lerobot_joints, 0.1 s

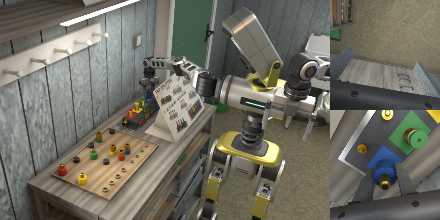R joints 99 139 -122 28 110 -73 15, -285 -676 900, 0 0 -100, 79 -62 0, 36. L joints 152 27 -121 89 -38 97 -131, 381 136 1311, 0 0 -100, 0 100 0, 110. Torso joints 478. Base. Camera 1304 151 1857, -79 -35 -51, -44 90 6
{"right_j1.pos": 98.7, "right_j2.pos": 139.2, "right_j3.pos": -121.5, "right_j4.pos": 27.5, "right_j5.pos": 110.3, "right_j6.pos": -72.6, "right_j7.pos": 15.1, "right_grip.pos": 32, "left_j1.pos": 152.3, "left_j2.pos": 27.1, "left_j3.pos": -121.0, "left_j4.pos": 88.6, "left_j5.pos": -37.8, "left_j6.pos": 97.1, "left_j7.pos": -130.7, "left_grip.pos": 100, "t1.pos": 477.9, "forward.pos": 0.0, "left.pos": 0.0, "turn_left.pos": 0.0}

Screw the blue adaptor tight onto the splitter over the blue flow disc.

{"right_j1.pos": 96.6, "right_j2.pos": 138.3, "right_j3.pos": -126.2, "right_j4.pos": 27.3, "right_j5.pos": 116.8, "right_j6.pos": -71.7, "right_j7.pos": 39.8, "right_grip.pos": 24, "left_j1.pos": 152.4, "left_j2.pos": 26.8, "left_j3.pos": -120.8, "left_j4.pos": 87.9, "left_j5.pos": -37.5, "left_j6.pos": 97.8, "left_j7.pos": -130.8, "left_grip.pos": 100, "t1.pos": 473.9, "forward.pos": -0.1, "left.pos": -0.1, "turn_left.pos": 0.0}
